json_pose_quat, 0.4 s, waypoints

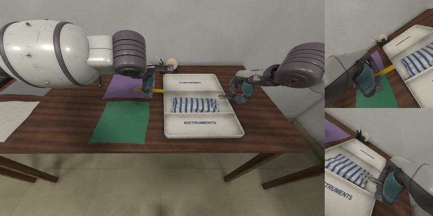R 637 -321 939, 2 1 -100, 100 2 2, 4, tips 24 40 133, 27 73 136, 8 55 81. L 648 59 959, 2 0 -100, -100 0 -2, 1, tips 24 -42 133, 27 -73 135, 9 -55 81. Base. Head 0 49. Camera 233 0 1322, 66 0 -75, 0 -100 0
{"right": {"position": [0.637, -0.321, 0.939], "rotation": [0.005, 0.700, 0.714, 0.012], "gripper": 0.004, "thumb": [0.024, 0.040, 0.133], "index": [0.027, 0.073, 0.136], "middle": [0.008, 0.055, 0.081]}, "left": {"position": [0.648, 0.059, 0.959], "rotation": [0.007, -0.707, 0.708, -0.005], "gripper": 0.001, "thumb": [0.024, -0.042, 0.133], "index": [0.027, -0.073, 0.135], "middle": [0.009, -0.055, 0.081]}, "base": [0.000, 0.000, 0.000], "head": [0.003, 0.849]}

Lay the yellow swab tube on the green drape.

{"right": {"gripper": 0.000, "thumb": [0.024, 0.044, 0.132], "index": [0.027, 0.069, 0.134], "middle": [0.008, 0.055, 0.080]}, "left": {"gripper": 0.000, "thumb": [0.025, -0.045, 0.132], "index": [0.027, -0.070, 0.134], "middle": [0.009, -0.055, 0.082]}, "base": [-0.013, 0.067, 0.001], "head": [0.004, 0.848]}
